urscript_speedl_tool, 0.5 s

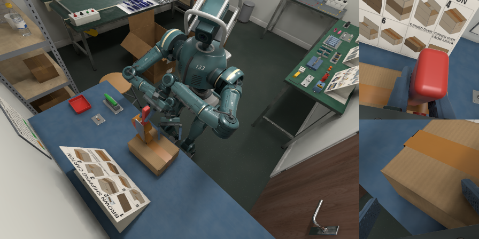R 43 903 484, 4 62 -78, -100 -4 -8, 110. L -88 676 462, -53 69 -50, -75 -11 65, 22. Base. Camera 1019, 9 82 56, 99 -11 0

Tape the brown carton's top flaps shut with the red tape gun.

speedl(in_tool([0.000, 0.000, 0.000, 0.00, 0.00, 0.00]), a=5) # right
rq_move(0) # right
speedl(in_tool([0.010, -0.153, -0.010, -0.14, 0.00, -0.16]), a=5) # left
rq_move(255) # left
set_base([0.000, 0.000, 0.000])
